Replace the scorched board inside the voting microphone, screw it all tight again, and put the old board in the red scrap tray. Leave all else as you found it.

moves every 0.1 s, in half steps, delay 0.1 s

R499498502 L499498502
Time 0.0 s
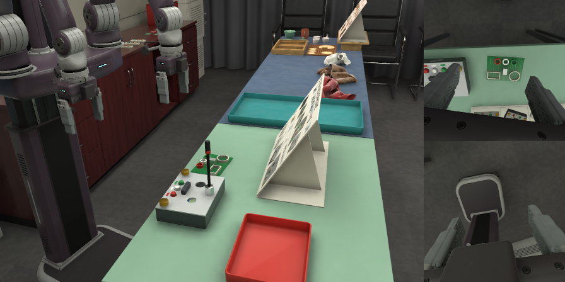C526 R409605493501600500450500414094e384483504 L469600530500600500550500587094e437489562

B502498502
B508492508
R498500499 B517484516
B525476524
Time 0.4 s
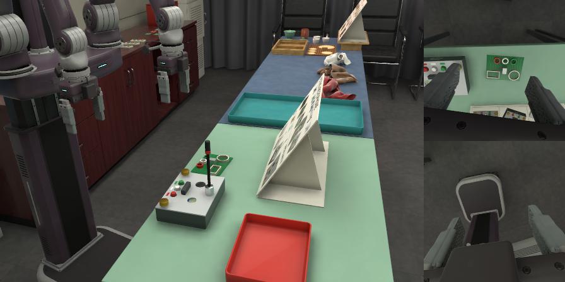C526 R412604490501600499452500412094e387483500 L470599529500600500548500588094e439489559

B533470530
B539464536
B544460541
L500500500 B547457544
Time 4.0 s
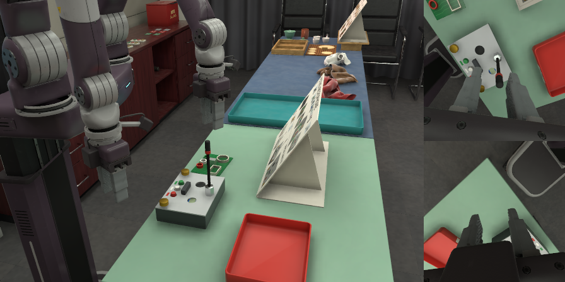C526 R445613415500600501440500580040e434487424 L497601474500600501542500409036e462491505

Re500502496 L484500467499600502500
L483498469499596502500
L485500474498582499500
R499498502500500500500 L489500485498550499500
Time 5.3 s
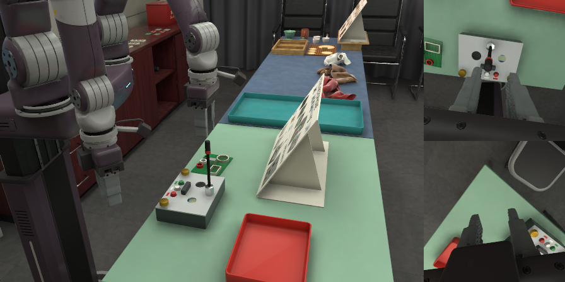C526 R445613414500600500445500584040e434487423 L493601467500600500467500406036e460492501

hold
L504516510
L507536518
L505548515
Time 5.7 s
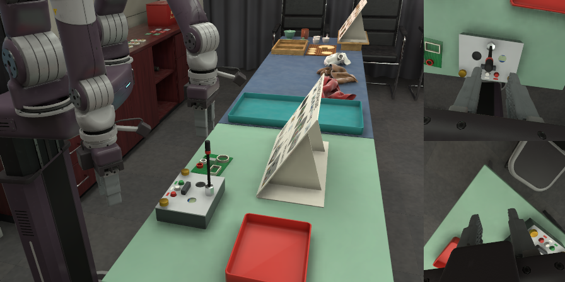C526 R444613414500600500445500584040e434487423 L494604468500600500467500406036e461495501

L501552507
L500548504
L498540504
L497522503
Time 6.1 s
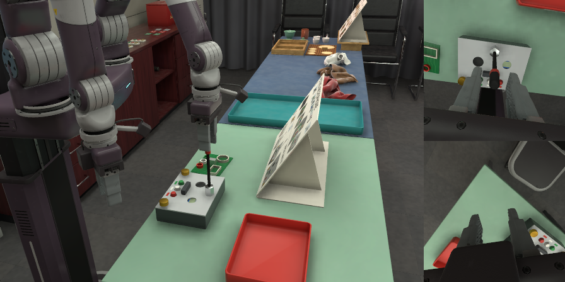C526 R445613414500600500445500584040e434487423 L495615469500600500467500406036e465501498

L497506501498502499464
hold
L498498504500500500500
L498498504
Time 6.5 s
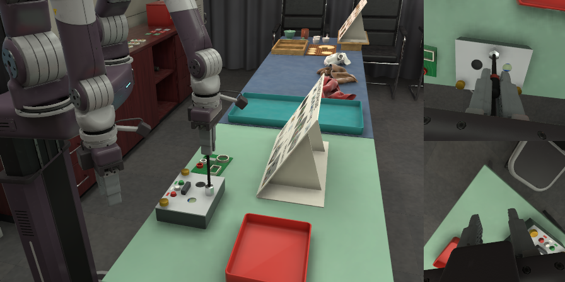C526 R444613415500600500445500584040e434487423 L495617469500600500467500406013e465502497

L498498504500492500500
L498498504500450500500
L498498504500406500500
L499498502500384500500
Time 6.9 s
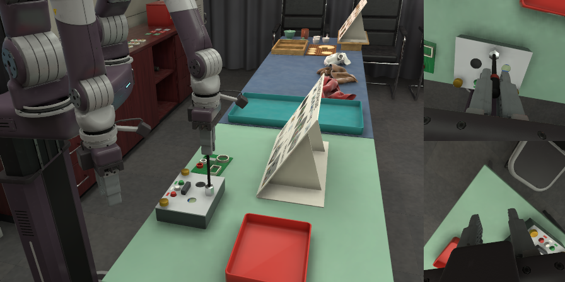C526 R444613414500600500445500584040e434487423 L495617469500600500491500400013e465502498

L499498502500380500500
L499498502500380500500
L499498502500380500500
L500498500500380500500
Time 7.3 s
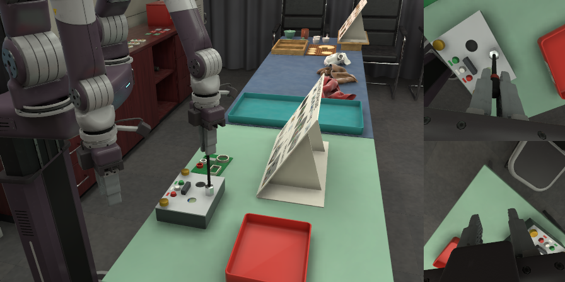C526 R444613415500600500445500584040e434487423 L495617469500600500572500431013e465502498

L500498500500382500500
L500498500500382500500
L500498500500382500500
L500498500500380500500
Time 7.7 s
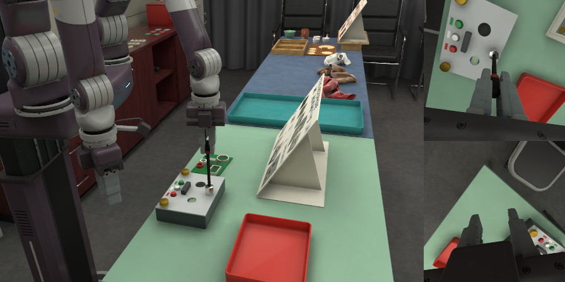C526 R444613415500600500445500584040e434487423 L494616469500600500599500513013e465502498

L503498499500380500500
L503498499500382500500
L502498501498380499500
L502498501498380499500
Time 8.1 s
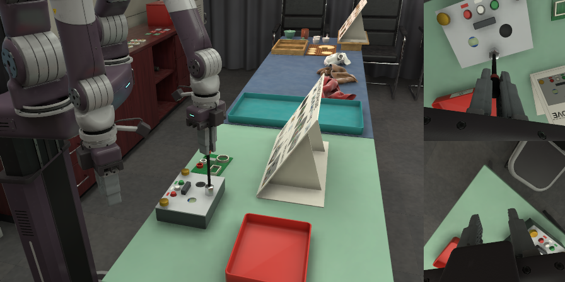C526 R444613415500600500445500584040e434487423 L494616469500600500552500585013e465502498

L504498502498380499500
L504498502498380499500
L504498502500380500500
L503498503500382500500
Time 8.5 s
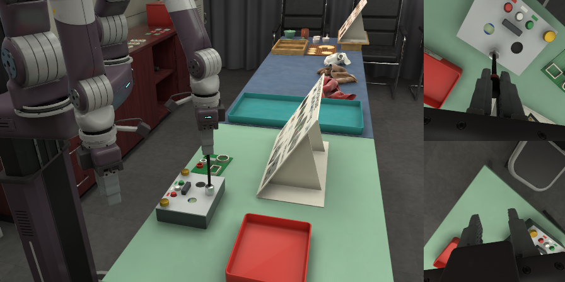C526 R444613414500600500445500584040e434487423 L494616469500600500465500594013e465502498

L501498503500382500500
L500498504500382500500
L500498504500380500500
L500498504500380500500
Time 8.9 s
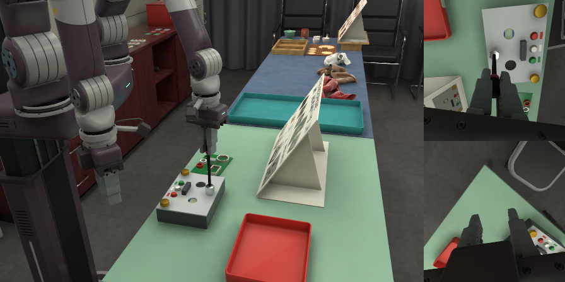C526 R444613414500600500445500584040e434487424 L495616469500600500405500532013e465502498

L500498504500388500500
L498498506500430500500
hold
L498498506500496500500
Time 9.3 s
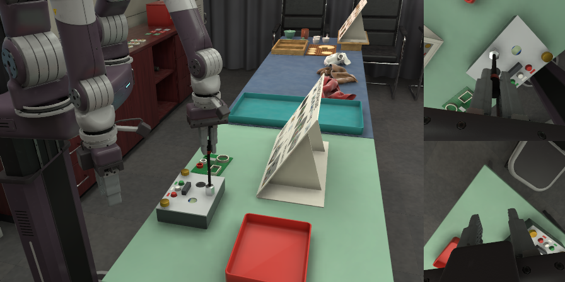C526 R445613414500600500445500584040e434487424 L495616469500600500405500468013e465502498

hold
hold
L498498506500502500517
hold
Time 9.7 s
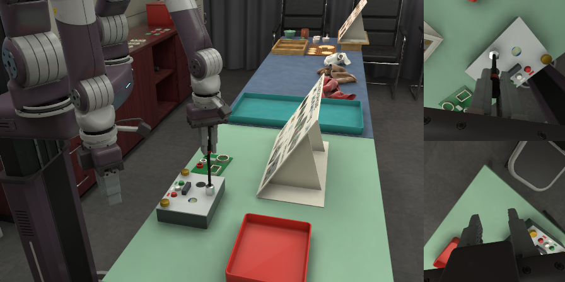C526 R445613414500600500445500584040e434487424 L495616469500600500405500468013e465502498

hold
hold
L498498499500508500500
L498498499500550500500
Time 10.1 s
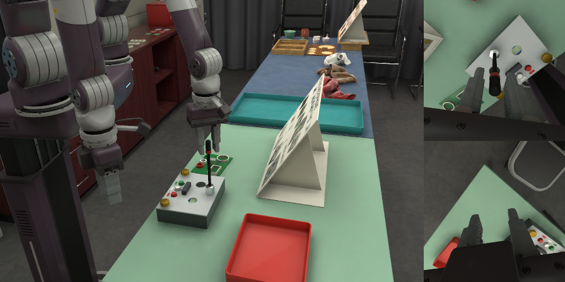C526 R445613415500600500445500584040e434487423 L495616469500600500405500469030e465502498

L499498502500594500500
L498498504500616500500
L498498504498618499500
Re499500502 L497498503498618499500e504494495
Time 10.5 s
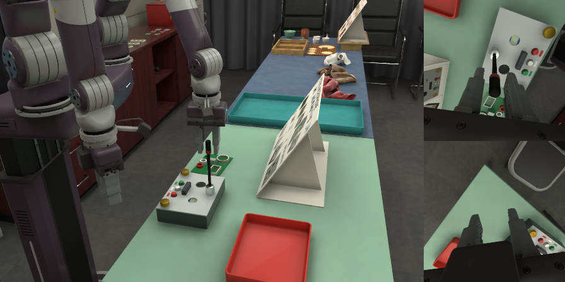C526 R445613414500600500445500584040e434487423 L495616469500600500407500537030e465502498

L497498503500620500500
L497500503500620500500
L499500502500620500500
L499498502500620500500
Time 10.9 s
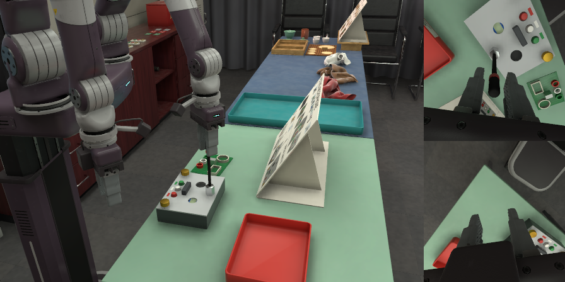C526 R444613414500600500445500584040e434487424 L495617469500600500470500596030e466501497

L498498504500618500500
L497498503500618500500
L497498503500618500500
L498498504500620500500
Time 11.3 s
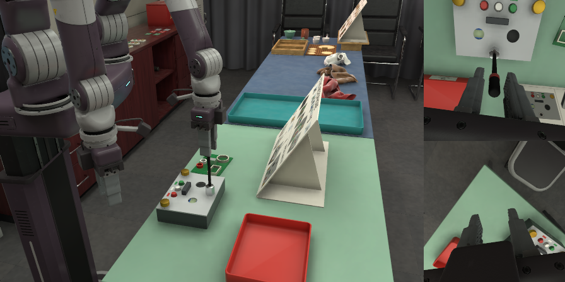C526 R445613415500600500445500584040e434487424 L495616469500600500556500583030e466501497

L499498502500620500500
L499498502500618500500
L497498503498620499500
L498498504498620499500
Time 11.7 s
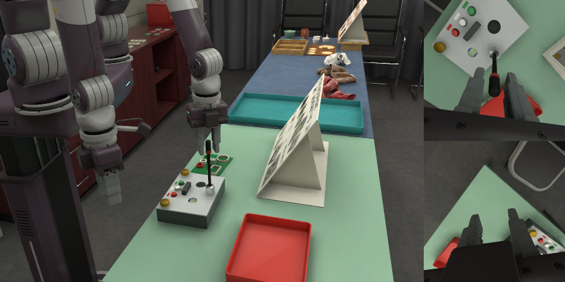C526 R445613414500600500445500584040e434487424 L495616469499600500600501508030e466501497

L498498504501620498500
L499498502501618498500
L497498501500618500500
L497500503500618500500
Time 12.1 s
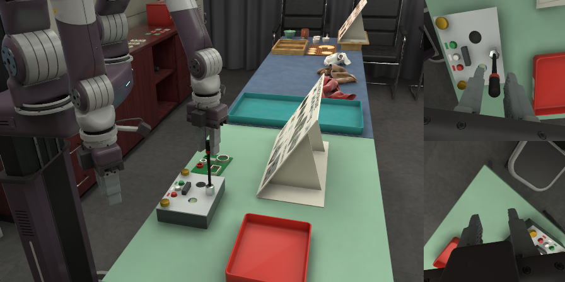C526 R445613415500600500445500584040e434487424 L495616469500600500569500427030e465502497

L498500504498612499470
L499498502498570499500
L499496502500524500500
hold
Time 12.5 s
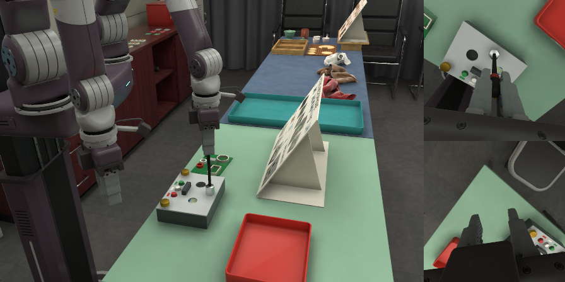C526 R445613414500600500445500584040e434487424 L495617469500600500511500401013e465502497

L497496501500492500500
L499496502500450500500
L499496502500406500500
L497496501500384500500
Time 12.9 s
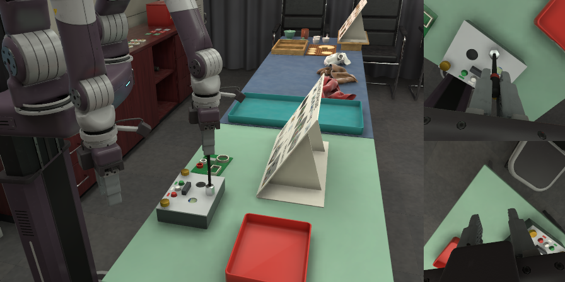C526 R445613415500600500445500584040e434487424 L495617469500600500535500406013e465502497

L499496502500380500500
L499496502500382500500
L497496501500382500500
L499496502500380500500
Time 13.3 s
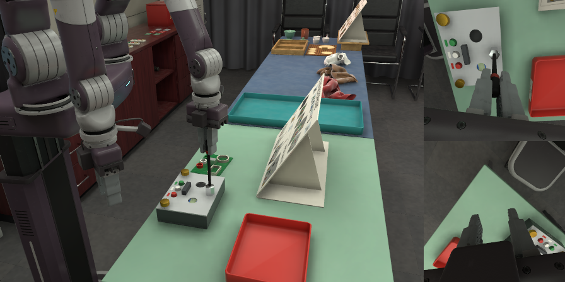C526 R444613415500600500445500584040e434487424 L495617469500600500595500468013e465502497

L499496502500380500500
L497496501500380500500
L497496501500380500500
L499496502500380500500
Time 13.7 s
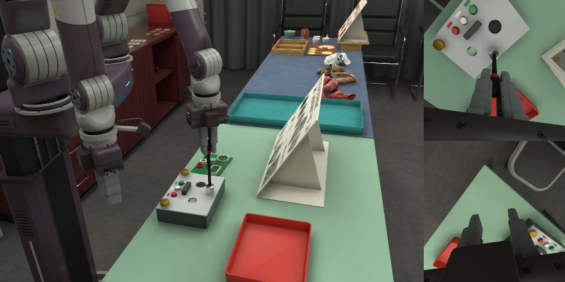C526 R445613415500600500445500584040e434487424 L495616469500600500584500555013e465502497

L499496502500382500500
L497496501500382500500
L497496501500380500500
L499496502500380500500
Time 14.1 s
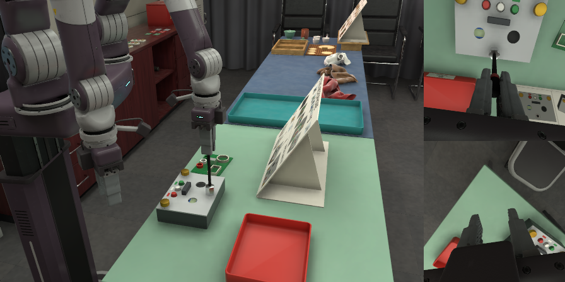C526 R445613415500600500445500584040e434487424 L495616469500600500510500600013e465502497

L497496501500380500500
L497496501500382500500
L499496502500382500500
L497496501500380500500
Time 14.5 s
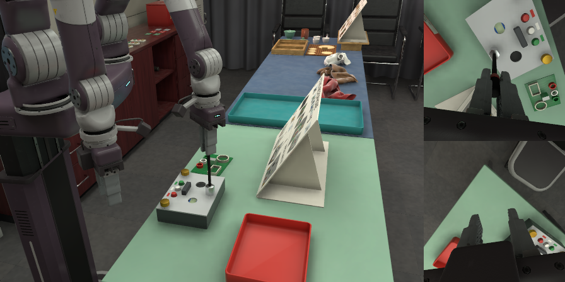C526 R445613415500600500445500584040e434487424 L495616469500600500428500570013e465502497

L497496501500380500500
L499496502500382500500
L497496501500390500500
L497496501500430500500
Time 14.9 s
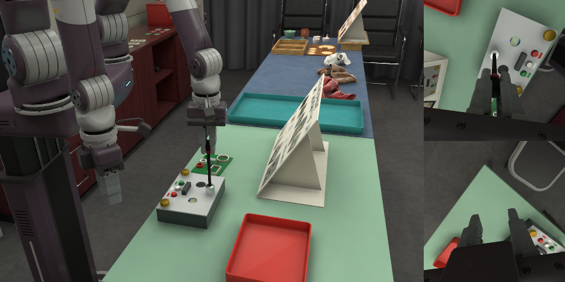C526 R445613415500600500445500584040e434487424 L495616469500600500401500489013e465502498

L499496502500474500500
hold
hold
L497496501500500500517
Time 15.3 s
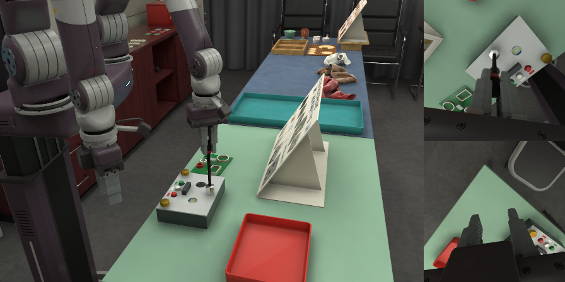C526 R444613415500600500445500584040e434487424 L495616469500600500405500468013e465502498

hold
hold
hold
L498500504500508500500
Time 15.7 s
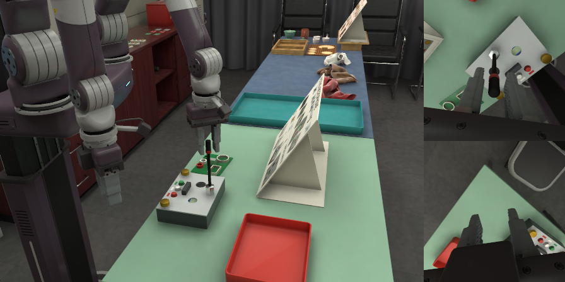C526 R445613414500600500445500584040e434487424 L495616469500600500405500468030e465502498

L498500504500550500500
L498498504498594499500
L497498503498614499500
L497498503500620500500
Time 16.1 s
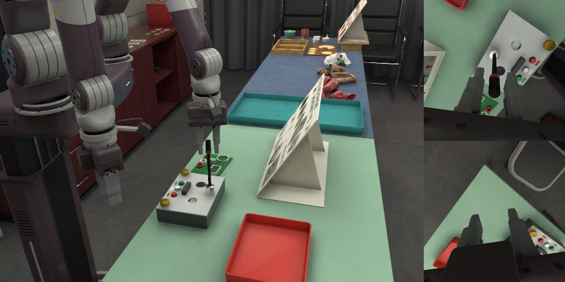C526 R445613414500600500445500584040e434487424 L495616469500600500401500514030e465502498

L498498504500620500500
L498498504500618500500
L499498502500620500500
L497498501500620500500
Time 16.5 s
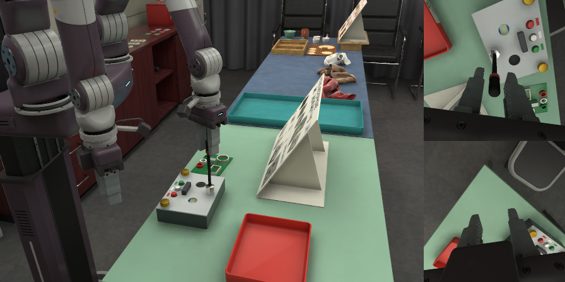C526 R445613414500600500445500584040e434487424 L495616469500600500450500586030e465502498

L497498503500618500500
L498498504500618500500
L499498502500620500500
L499500502500620500500
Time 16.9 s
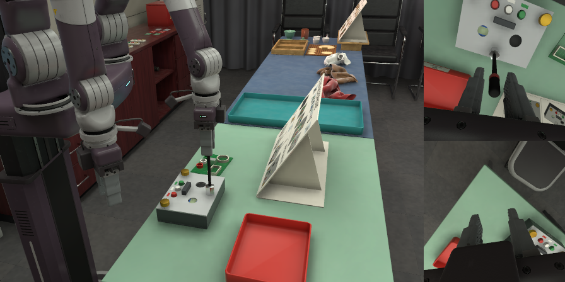C526 R444613415500600500445500584040e434487424 L495616469500600500536500593030e465502498

L497500503500618500500
L497498503500620500500
L499498502498620499500
L499498502498618499500
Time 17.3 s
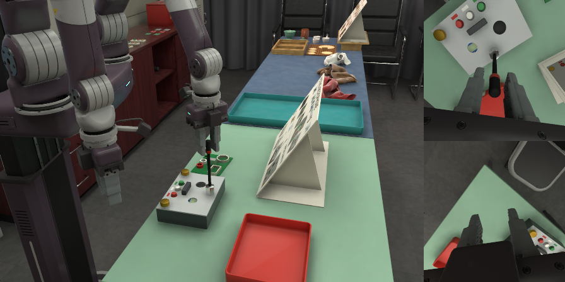C526 R445613414500600500445500584040e434487424 L495616469500600500596500530030e465502498

L498498504501618498500
L498498504501620498500
L497498503500618500500
L497498503500618500500
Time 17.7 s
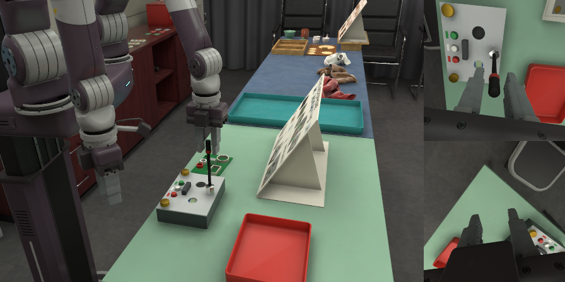C526 R445613415500600500445500584040e434487424 L495616469500600500583500444030e465502498

L499498502500620500500
L499498502500612500470
L498498504498570499500
hold
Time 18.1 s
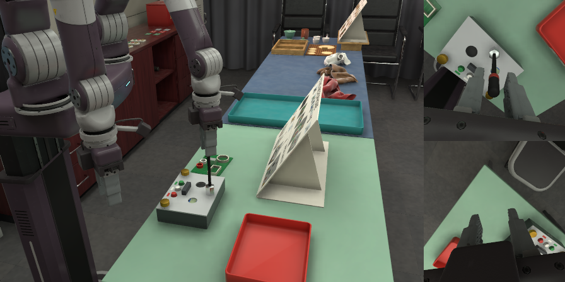C526 R445613415500600500445500584040e434487424 L495616469500600500515500401014e465502498

hold
L497498501500492500500
L497498501500450500500
L497498503500406500500
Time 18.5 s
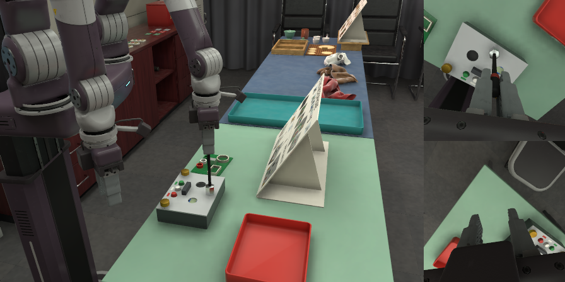C526 R445613415500600500445500584040e434487424 L495616469500600500517500402013e465502498

L497498501500384500500
L497498501500380500500
L497498501500380500500
L497498501500382500500
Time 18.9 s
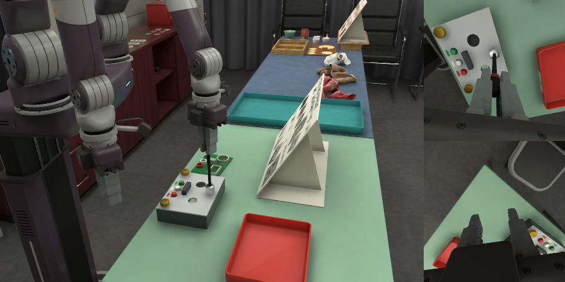C526 R445613415500600500445500584040e434487424 L495616469500600500586500449013e465502498

L497498501500382500500
L497498501500380500500
L499498502500380500500
L499498502500380500500
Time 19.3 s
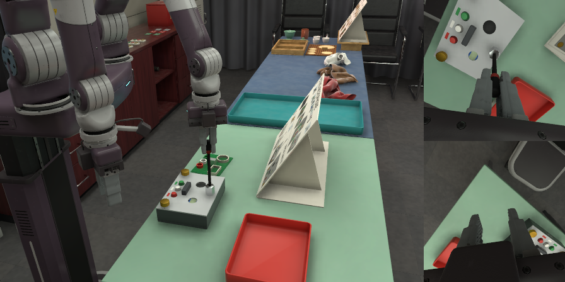C526 R445613415500600500445500584040e434487424 L495616469500600500594500535013e465502498

L499498502500380500500
L499498502500382500500
L499498502500382500500
L499498502500380500500
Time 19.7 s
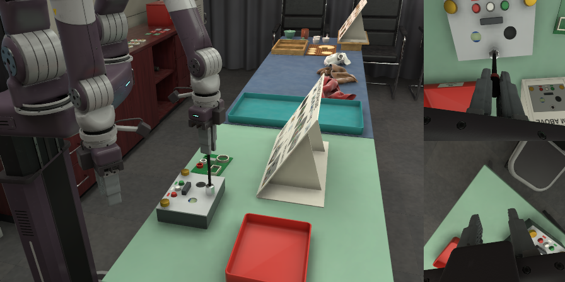C526 R444613415500600500445500584040e434487424 L495616469500600500532500595013e465502498

L499498502500380500500
L499498502500382500500
L499498502500380500500
L498498504498380499500
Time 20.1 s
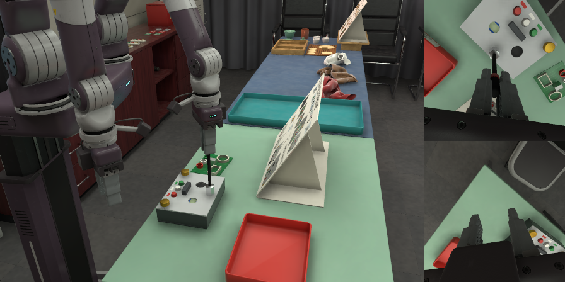C526 R444613415500600500445500584040e434487424 L495616469500600500446500584013e465502498

L498498504498382499500
L499498502500380500500
L497498501500380500500
L497498503498390499500
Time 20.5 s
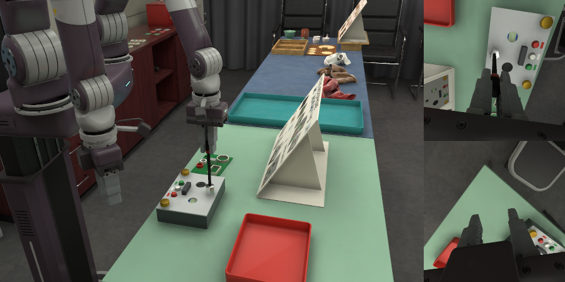C526 R444613414500600500445500584040e434487424 L495616469500600500400500510013e465502498

L498498504500430500500
L499498502500474500500
hold
hold
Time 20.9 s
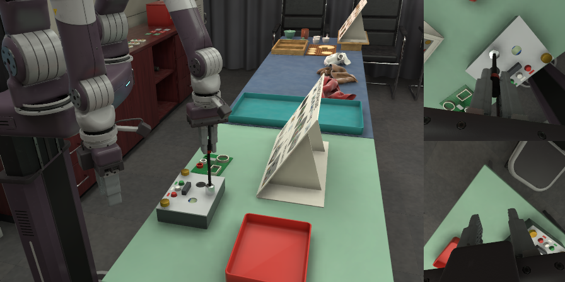C526 R444613414500600500445500584040e434487424 L495616469500600500405500468013e465502498

L498498504500500500517
hold
hold
hold
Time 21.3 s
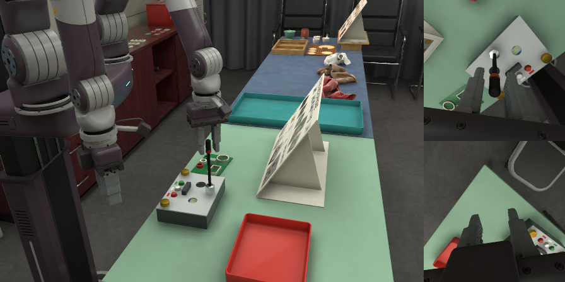C526 R445613414500600500445500584040e434487424 L495616469500600500405500468030e465502498

L497498501498508499500
L497498501498550499500
L497498503500596500500
L498500504500616500500
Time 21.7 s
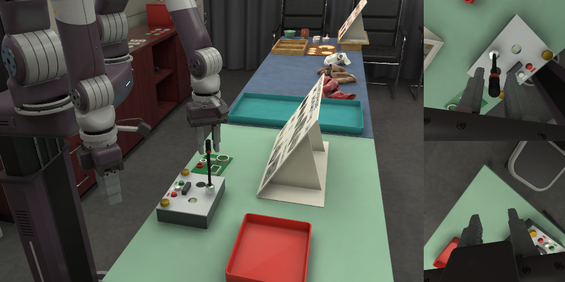C526 R445613415500600500445500584040e434487424 L495616469500600500400500493030e465502498

L499500502500618500500
L499498502500618500500
L497498503500620500500
L497498503500620500500
